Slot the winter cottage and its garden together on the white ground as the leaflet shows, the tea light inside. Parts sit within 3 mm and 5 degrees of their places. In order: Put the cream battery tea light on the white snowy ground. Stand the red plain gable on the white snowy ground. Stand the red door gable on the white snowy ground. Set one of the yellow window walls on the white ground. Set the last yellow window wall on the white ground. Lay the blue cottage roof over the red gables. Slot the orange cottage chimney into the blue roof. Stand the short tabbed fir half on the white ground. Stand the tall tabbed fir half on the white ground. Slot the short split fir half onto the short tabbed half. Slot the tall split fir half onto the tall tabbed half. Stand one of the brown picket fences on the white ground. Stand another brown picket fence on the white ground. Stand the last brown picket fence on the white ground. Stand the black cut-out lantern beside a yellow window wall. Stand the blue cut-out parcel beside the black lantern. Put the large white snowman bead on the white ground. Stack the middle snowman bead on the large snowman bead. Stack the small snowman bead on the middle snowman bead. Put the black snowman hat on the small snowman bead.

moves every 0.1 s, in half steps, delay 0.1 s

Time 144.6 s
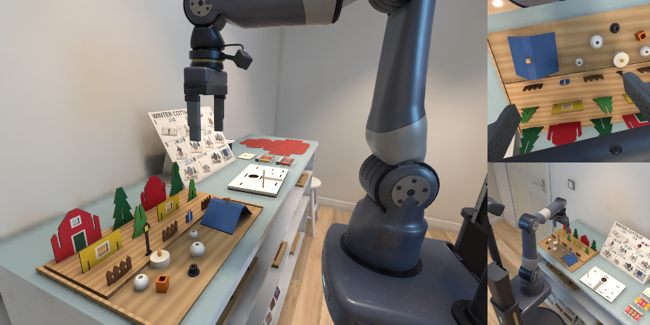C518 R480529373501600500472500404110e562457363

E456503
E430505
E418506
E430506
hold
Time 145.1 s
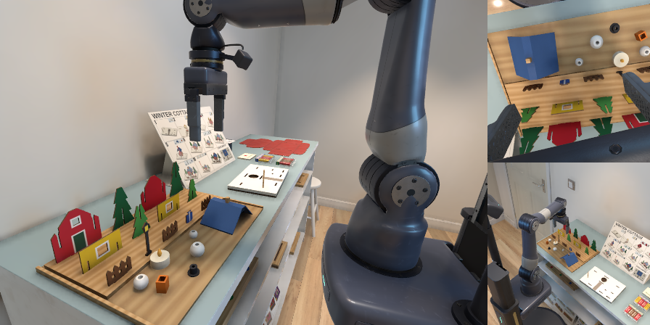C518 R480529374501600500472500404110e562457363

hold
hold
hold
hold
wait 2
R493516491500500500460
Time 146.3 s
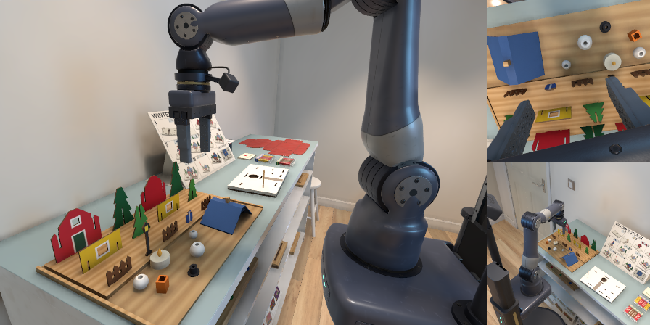C518 R474541366502600501472501404073e555458362

R461576454
R464578454
R467574458
R469570461
R473560468
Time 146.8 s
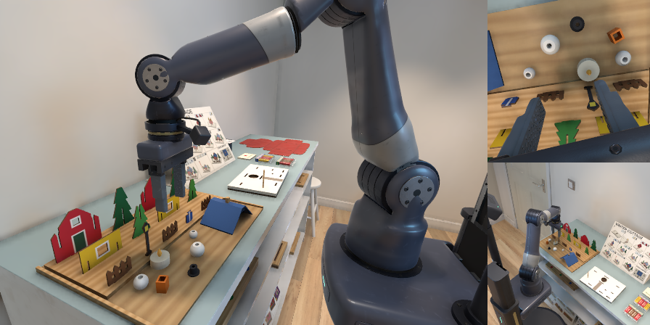C518 R463562354502600501472501404055e539464358

R477554474
R486542483
R494530489
R499516496
hold
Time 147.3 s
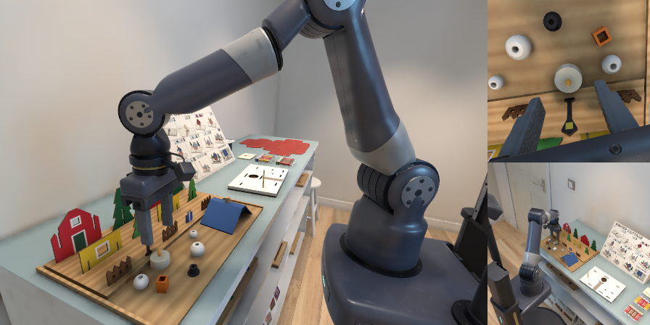C518 R458575348502600501472501404055e529470355

hold
hold
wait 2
R502496503
hold
R502498503
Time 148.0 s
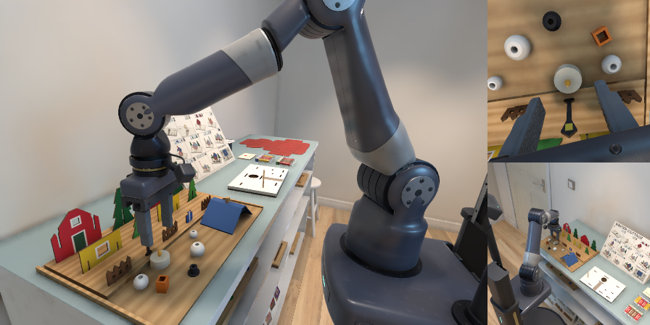C518 R458574349501600501472501404055e529470355

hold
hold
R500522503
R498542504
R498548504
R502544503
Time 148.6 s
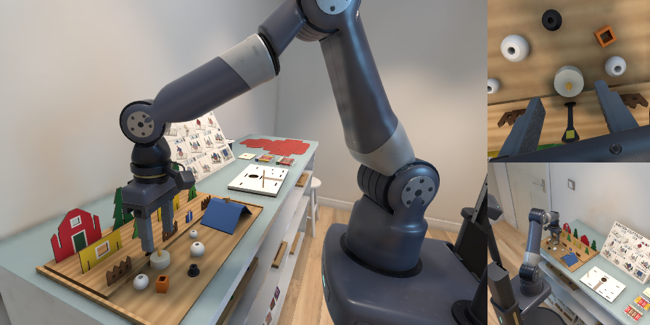C518 R458578349502600501472501404055e526471355

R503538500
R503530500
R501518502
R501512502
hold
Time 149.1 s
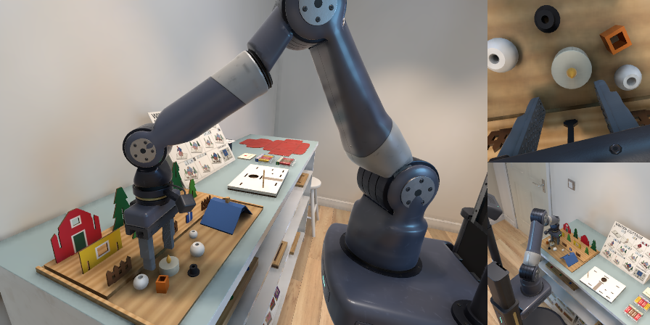C518 R458589349501600501472501404055e522475355

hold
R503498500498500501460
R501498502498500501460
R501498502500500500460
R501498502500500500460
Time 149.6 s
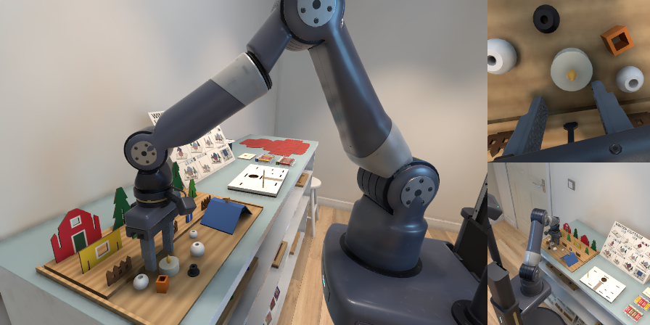C518 R458590349501600500472500404044e521475355

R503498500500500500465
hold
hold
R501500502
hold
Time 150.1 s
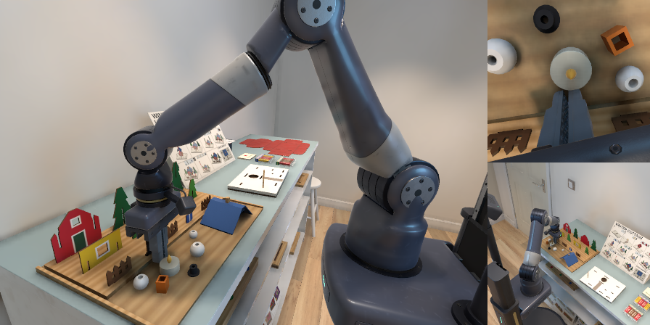C518 R458589349501600500472501404004e521475355

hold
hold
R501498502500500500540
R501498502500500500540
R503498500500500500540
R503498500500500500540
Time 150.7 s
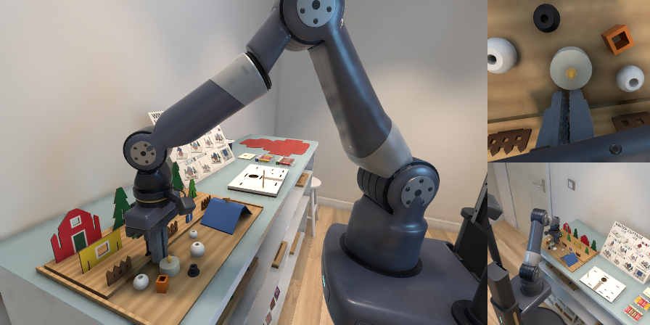C518 R458590349501600500472501404010e521475355

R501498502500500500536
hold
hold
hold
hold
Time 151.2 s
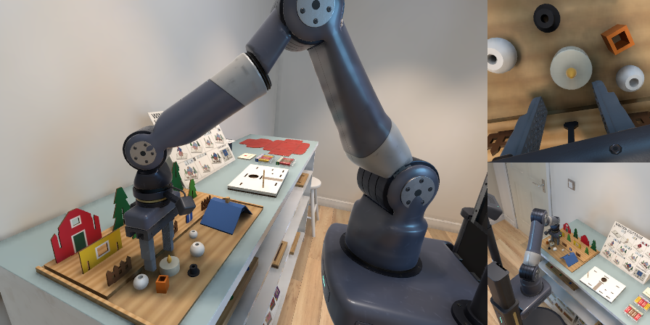C518 R458590349502600500472501404051e521475355

hold
R503488500
R503468500
R503448500498496501500
R504434499498488501500
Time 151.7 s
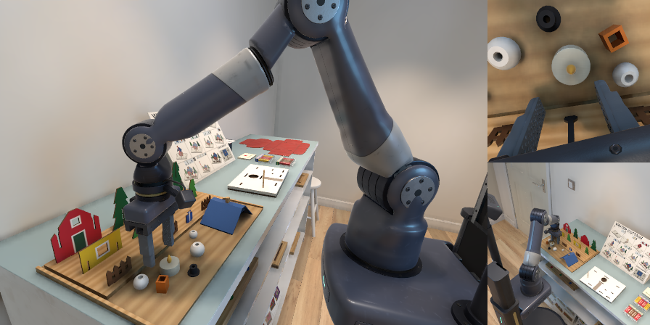C518 R458587349502600500472501404055e523474355

R506434498500480500500
R508448497500472500500
R510462497500466500500
R510472497500464500500
R509478495500462500500
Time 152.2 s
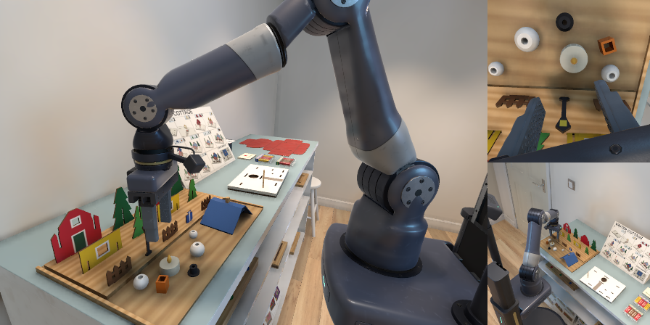C518 R460571348501600500497500400055e531468356

R509484495500464500500
R509490495500464500500
R510494497500464500500
R510496497500464500500
R509500495500464500500
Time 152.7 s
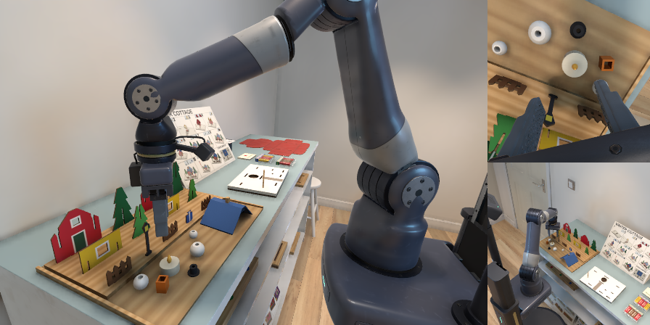C518 R462568347501600500531500405055e534467355

R509506495500464500500
R509512495500464500500
R508522497500466500500
R508534497500466500500
R508538497500474500500
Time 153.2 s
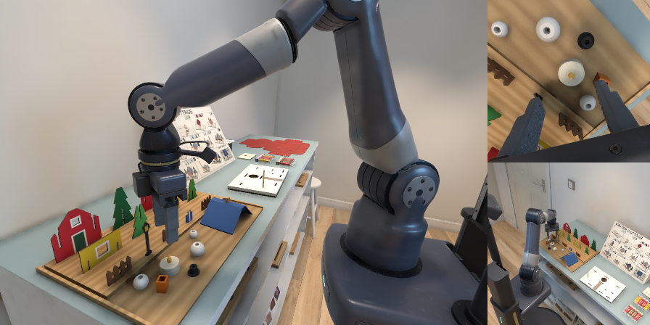C518 R464572345501600500561499421055e534467355

R504538499500486500500
R504528502500494500500
hold
R501500502
hold
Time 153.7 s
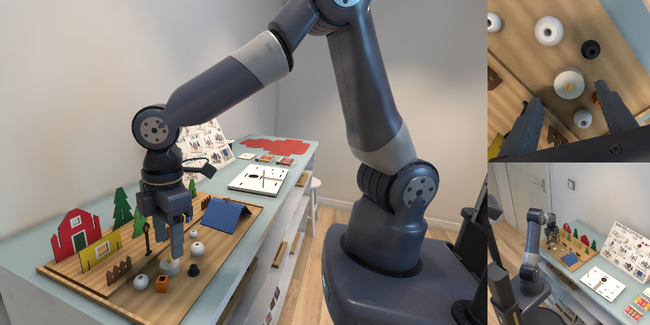C518 R464579345501600500569499428055e530469354

hold
R500518500
R500538497
R502542499
R501534502
R501524502
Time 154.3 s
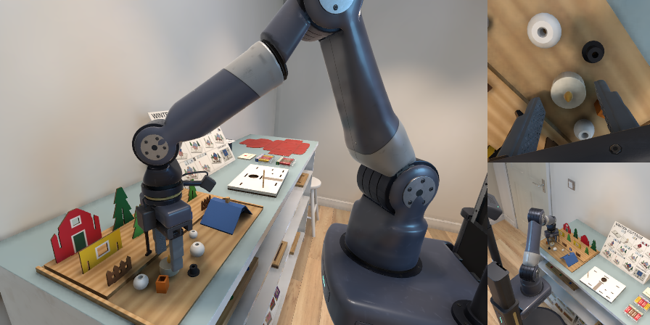C518 R464587345501600500569499428055e527471353

R503514500
hold
R501500502
R501498502500500500460
R501498502500500500460
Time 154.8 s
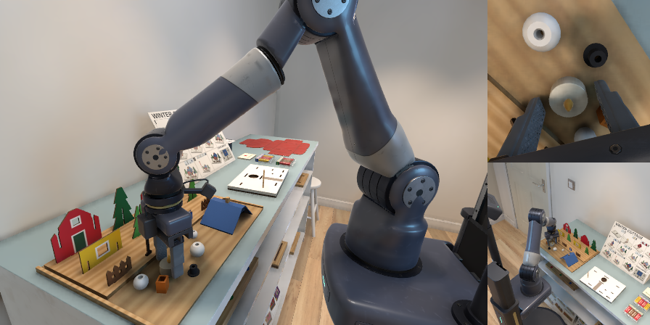C518 R464590345501600500569499428055e525473353

R501498502498500501460
R501498502498500501460
hold
hold
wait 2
R503482500
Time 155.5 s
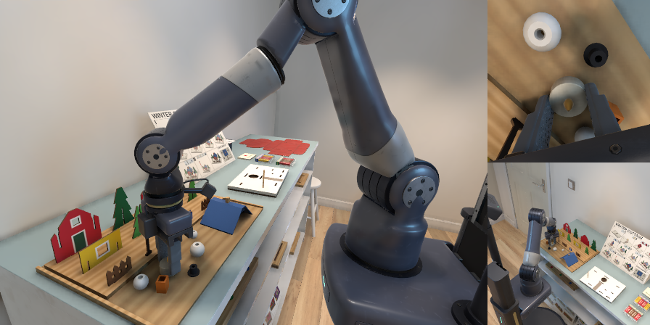C518 R464589345501600500569499428036e525472353

R502464503
R506450511
R510444523
R517446548
R524454570
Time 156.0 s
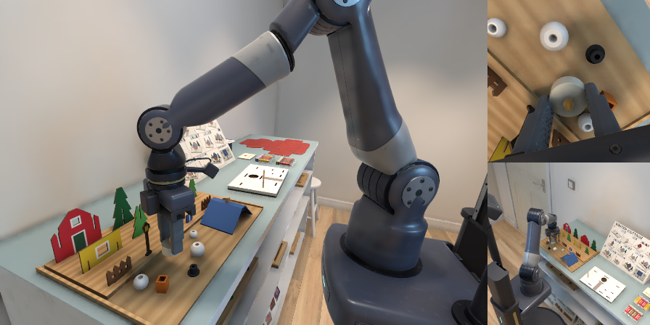C518 R466578348501600500569499428036e531468355

R532462587501502502500
R537470596
R536478601
R535484602
R536488601500502500500
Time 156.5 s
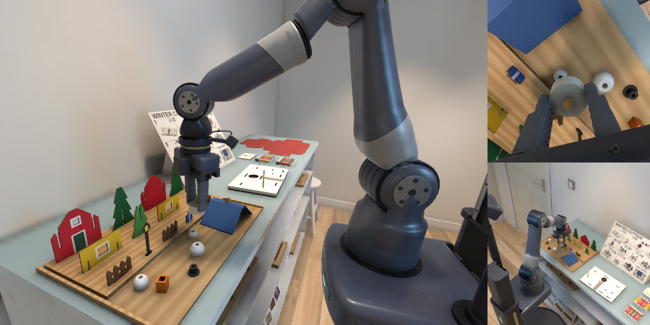C518 R474570370500600499569500427036e542462364

R537490603
R536494601503502500500
R536496601
R536498601
R536502604502502499500
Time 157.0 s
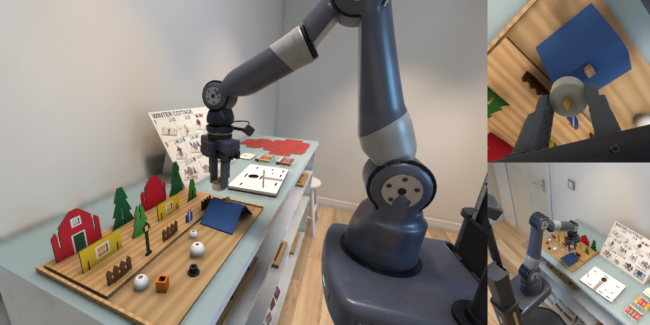C518 R484568397500600499568500426036e549461372

R536504604
R536504601
R536506601
R535510602502502499500
R537512603
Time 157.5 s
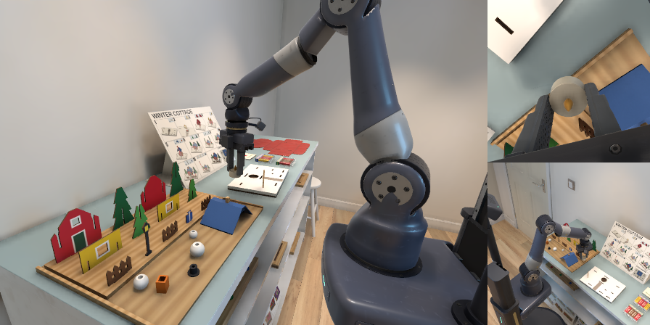C518 R495569428500600499567500426036e549463382

R536514601
R536516601503502500500
R535520600
R533524594500502500500
R531528588
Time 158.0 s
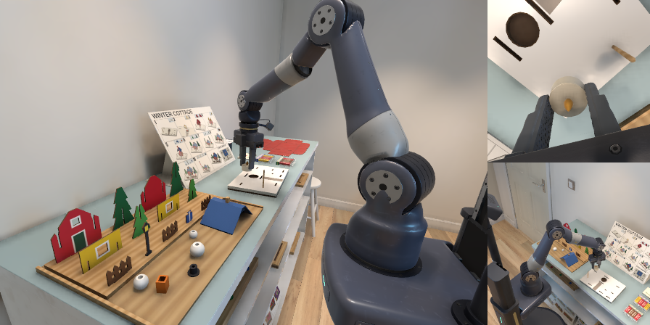C518 R504573452500600500566500425036e548468397

R528530575
R523530558
R514530537502502499500
R507530522
R505518509
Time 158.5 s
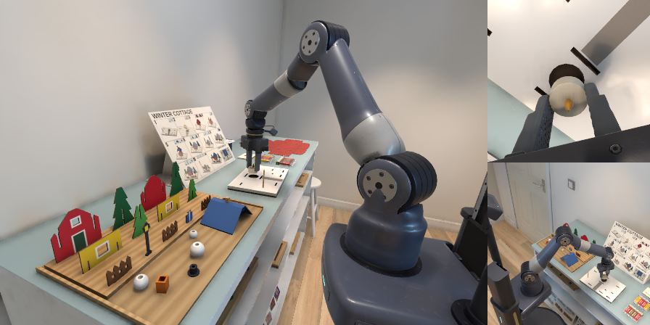C518 R511583471500600499565499424036e547476410

hold
hold
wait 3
R500500497
R499500496
hold
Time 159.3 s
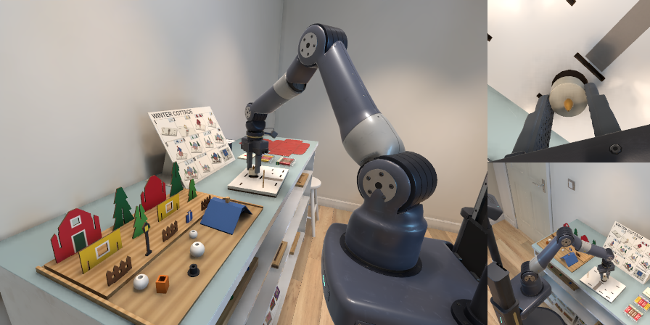C518 R511584472500600499565499424036e547477412

hold
hold
R504502499
R507504499
R506506501
R503506500
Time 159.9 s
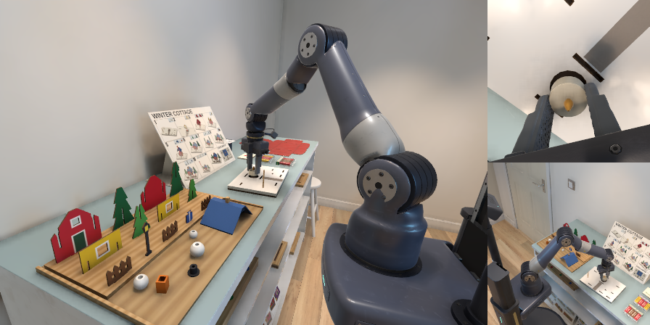C518 R512585471500600499565499424036e547477412

R502508499
R500510497
R499514498
R500516500
hold
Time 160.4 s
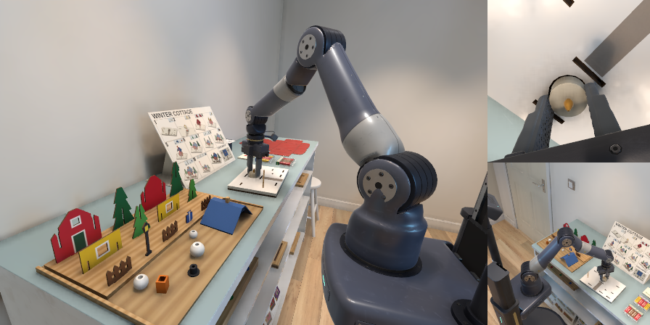C518 R512587471500600499565499424036e546479413

R502502499
hold
hold
R502498499500500500511
hold
hold
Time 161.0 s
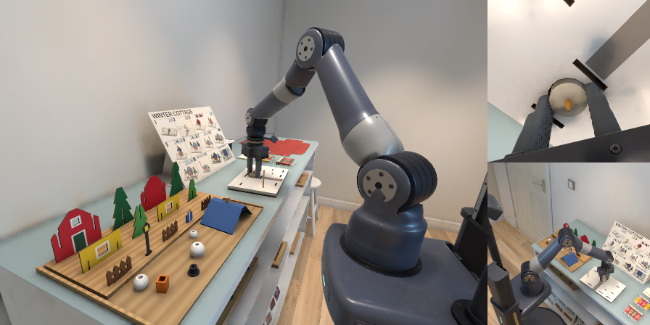C518 R512589471500600499565499424036e546479413

hold
R500488500
R500468500
R496450495500504500500
R489442486500512500500
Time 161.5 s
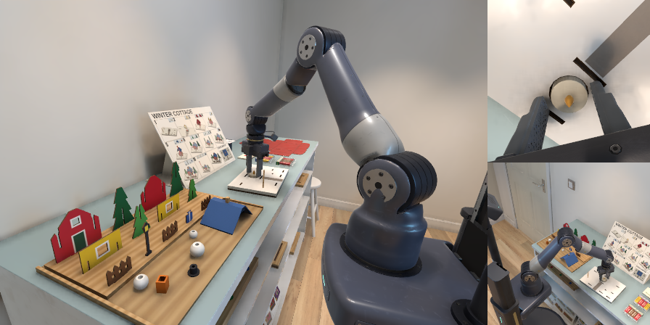C518 R512587471500600499565499424047e546478412

R478448479500520500500
R471462472500530500500
R465474469498536501475
R464478467498538501500
R465480469500536500500
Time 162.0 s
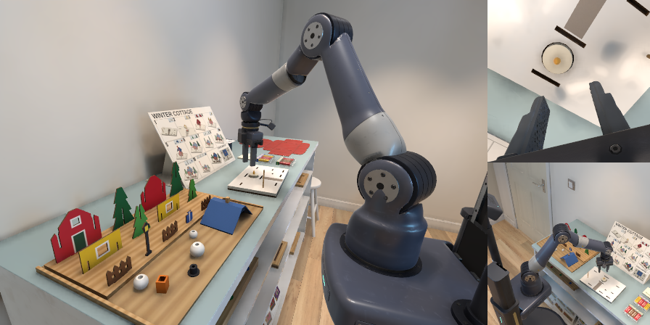C518 R505574466500600499546499411041e546473405

R467482468500536500500
R467484468501536502500
R464486467501536502500
R464486467500536500500
R464486467498536501500
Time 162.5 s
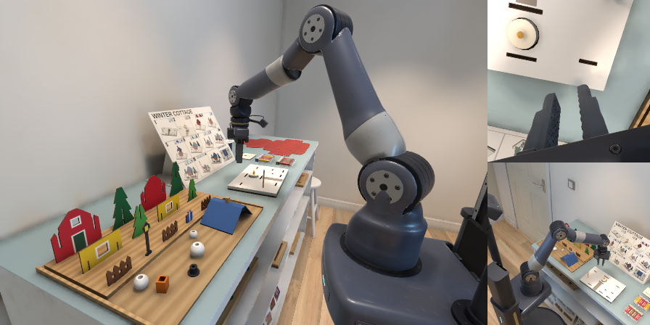C518 R495570457500600500513500401022e544471400

R464486467498538501500
R467486468500538500500
R467488468500536500500
R464488467498536501500
R464490467498536501500
